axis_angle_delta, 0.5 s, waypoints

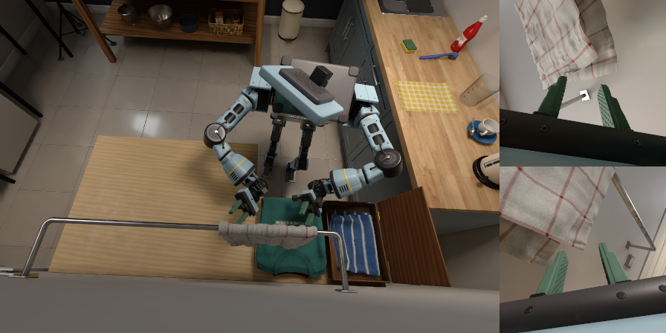R 718 -242 246, 80 -32 50, -59 -56 58, 45. L 671 26 233, 81 -33 48, 58 59 -57, 45. Base. Camera 902 -187 1131, -42 -4 -91, -17 98 4

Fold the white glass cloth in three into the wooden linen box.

right position: 3.2 -0.1 -0.8; rotation: -0.55 0.82 0.14 0.3
left position: 2.6 -0.6 -1.5; rotation: -0.22 -0.29 -0.93 0.3
base: 0.0 0.0 0.0
